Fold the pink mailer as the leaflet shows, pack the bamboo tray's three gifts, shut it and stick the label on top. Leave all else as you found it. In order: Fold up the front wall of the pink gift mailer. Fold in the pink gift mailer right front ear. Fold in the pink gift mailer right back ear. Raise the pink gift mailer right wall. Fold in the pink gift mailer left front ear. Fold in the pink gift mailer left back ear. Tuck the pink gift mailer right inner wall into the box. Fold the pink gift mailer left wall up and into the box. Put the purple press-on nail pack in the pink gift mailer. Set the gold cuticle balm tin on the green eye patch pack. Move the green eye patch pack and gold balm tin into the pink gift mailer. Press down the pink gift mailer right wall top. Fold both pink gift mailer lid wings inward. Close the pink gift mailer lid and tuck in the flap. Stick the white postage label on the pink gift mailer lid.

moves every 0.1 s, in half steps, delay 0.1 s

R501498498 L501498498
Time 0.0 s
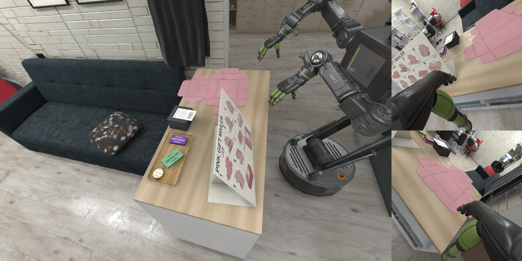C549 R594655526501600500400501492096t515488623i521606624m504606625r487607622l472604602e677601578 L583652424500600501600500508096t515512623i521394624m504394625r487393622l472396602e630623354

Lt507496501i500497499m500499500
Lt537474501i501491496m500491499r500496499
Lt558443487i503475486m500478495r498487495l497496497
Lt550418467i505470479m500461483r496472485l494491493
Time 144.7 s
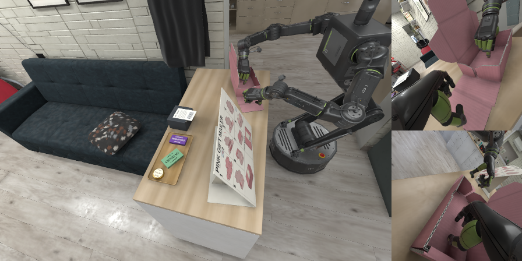C549 R553683511486599499506499400021t515521624i515572625m506543574r490540566l479539559e613641583 L553675449492597524577521440028t516482606i516424608m506456575r490460566l478461560e637648384

Rt501504500 L500496476480526517500
L500498476480524517500
Ri500503501 L500506479483520514500
L500516484485518511500
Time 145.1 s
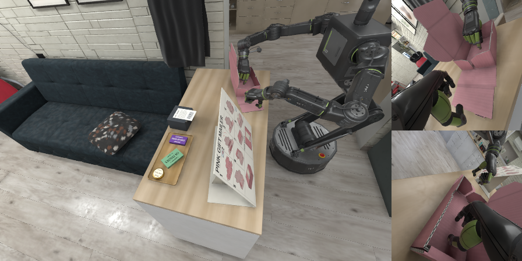C549 R553683511486599499506500400021t515521624i515572625m506543574r490540566l479539559e613641583 L553674443484598513564520425028t516482606i516424608m506456575r490460566l478461560e638647383

L500534494492510506500
L499548504
L499546507
L499534507500500500500
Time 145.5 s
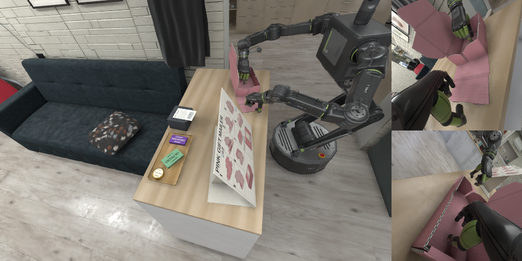C549 R553683511486599499506500400021t515521624i515572625m506543574r490540566l479539559e613641583 L553681441480598508556518419028t516482606i516424608m506456575r490460566l478461560e639649383

Ri499504501 L498518511
L498504517
L500504521
L499502520
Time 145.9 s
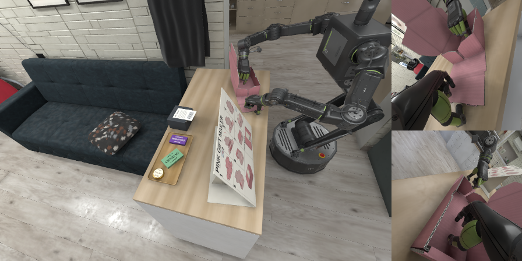C549 R553683511486599499506499400021t515521624i515572626m506543574r490540566l479539559e613641583 L552686443480598507556518419027t516482606i516424608m506456575r490460566l478461560e639651384

Ri500505500
Rt501504500 L498504514
hold
Lt503498500
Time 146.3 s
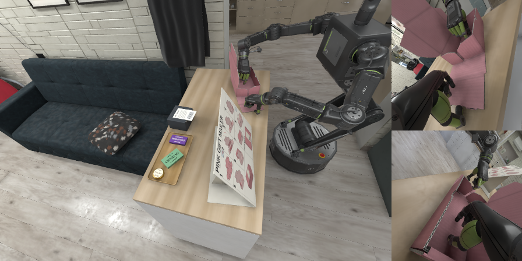C549 R553683511486599499506500400021t515521624i515572625m506543574r490540566l479539559e613641583 L552685444480598507556517419029t514484607i516424608m506456575r490460566l478461560e638651385

hold
Ri500505501 Lt504497499
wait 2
Ri500506501 L498498511504500501500t505496499
Rt501504501 L499490510506500502500
L501478514507500504500t505496498
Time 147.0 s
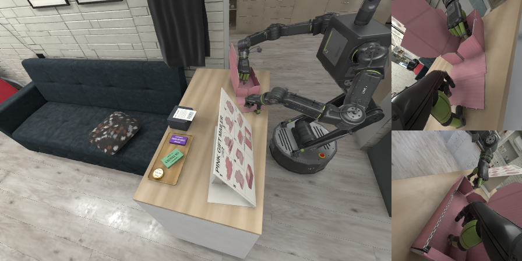C549 R553683511486599499506500400021t515521624i515572625m506543574r490540566l479539559e613641583 L552685444479598508556518419029t515484607i516424608m506456575r490460566l478461560e638651385

Ri499506501 L500466518510502506500t504495498
R503526503t500503500 L501458527512502508500
Ri499503500 L500456537513502509500t505494497
L500458543516502509500
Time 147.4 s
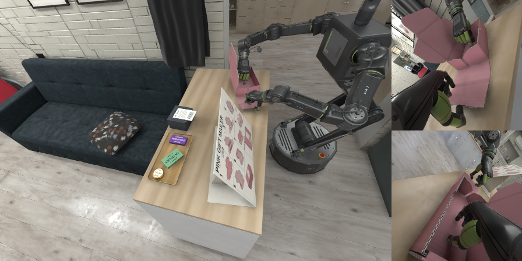C549 R553682511486599500506501400023t514520625i514574626m506543574r490540566l479539559e613640583 L552678446475596514554526420028t516483607i516424608m506456575r490460566l478461560e639651384

Rt503505499i500502500 L500460540516500509500t504496498
L501466517509500505500
Rt505505499i501501501 L502476489498500499500t503500500e502482491
Rt505506499 L500502460491498492500t498503501
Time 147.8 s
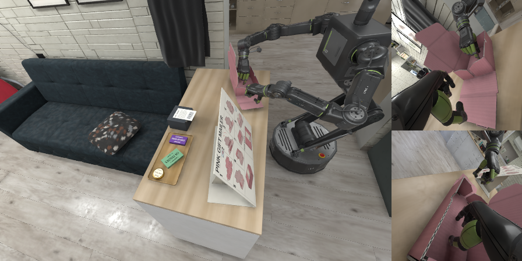C549 R553683512485599499506500400024t512520625i514576625m506543574r490540566l479539559e613641583 L552669450471593521552534421024t520479605i516424608m506456575r490460566l478461560e639649383

Rt506505499i501499501 L501534450485498490500t497504502
Rt506506499 L500556466488498492500t497503501
Ri501499500 L501562490
L501552514498500499500
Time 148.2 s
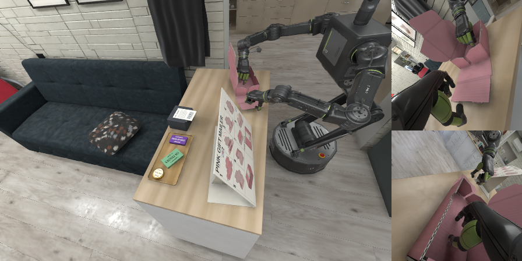C549 R553683511485599498506499400022t515521624i515574626m506543574r490540566l479539559e613641583 L552680443476596514554525420027t517482606i516424608m506456575r490460566l478461560e641650382

L499532528
Ri500499500 L498504533503500503500
Rt503503500 L499478531509500505500
Rt502502501 L502458525513502509500
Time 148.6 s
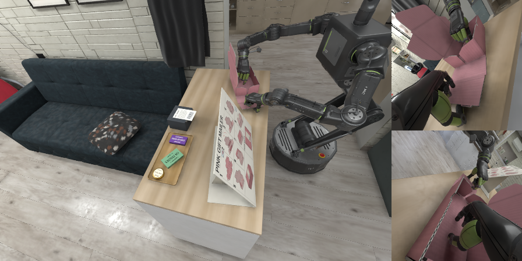C549 R553683511486599498506499400020t516523623i515573625m506543574r490540566l479539559e613641583 L552684448475596515554527420027t517482606i516424608m506456575r490460566l478461560e640653384

Rt502501501 L501448520516504512500
L502442523516506512500t499500500
Rt502500501i501499500 L502440531518508513500
Rt502500501i501499500 L503440542518512513500
